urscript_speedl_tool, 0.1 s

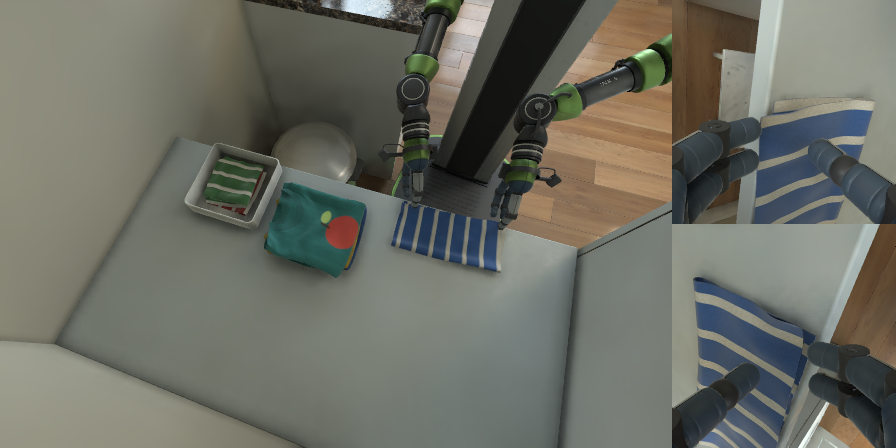R 151 795 388, 3 84 -54, -4 54 84, 31, tips 0 -24 146, 12 23 147, -12 23 147. L 354 795 328, -13 84 -53, -20 -55 -81, 31, tips 0 24 146, 12 -23 147, -12 -23 146. Base. Camera 831, -5 93 37, 100 5 0

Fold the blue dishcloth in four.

speedl(in_tool([-0.009, 0.039, -0.026, 0.00, 0.00, 0.00]), a=5) # right
rq_move(192) # right
set_thumb([0.000, 0.000, 0.000]) # right
set_index([0.000, 0.000, 0.000]) # right
set_middle([0.000, 0.000, 0.000]) # right
speedl(in_tool([0.006, -0.023, -0.023, 0.00, 0.00, 0.00]), a=5) # left
rq_move(191) # left
set_thumb([0.000, 0.000, 0.000]) # left
set_index([0.000, 0.000, 0.000]) # left
set_middle([0.000, 0.000, 0.000]) # left
set_base([0.000, 0.000, 0.00])
